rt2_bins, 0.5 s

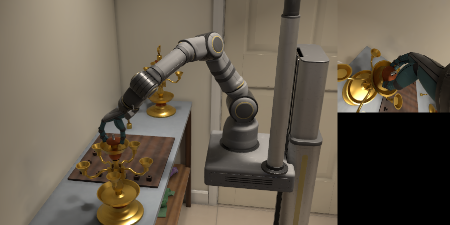R 448 311 288, 1 2 -100, 98 -21 0, 45, tips 12 10 105, 21 67 106, 6 68 105. Base. Camera 77 1316 857, 17 -89 -42, -98 -18 -2

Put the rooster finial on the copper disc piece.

0 128 127 136 128 128 128 84 128 126 128 128 130 128 128 130 128 128 128 128
